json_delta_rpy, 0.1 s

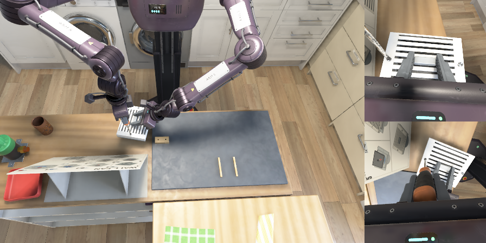R 466 -176 237, 1 0 -100, -97 -22 -1, 29. L 400 -156 103, -16 -76 -63, -98 21 0, 39. Base. Camera 916 -11 1000, -48 6 -87, 6 100 4

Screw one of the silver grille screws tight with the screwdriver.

{"right": {"rotation": {"roll": 0.2, "pitch": 0.1, "yaw": -11.7}, "grip": 0.00}, "left": {"grip": 0.27}}
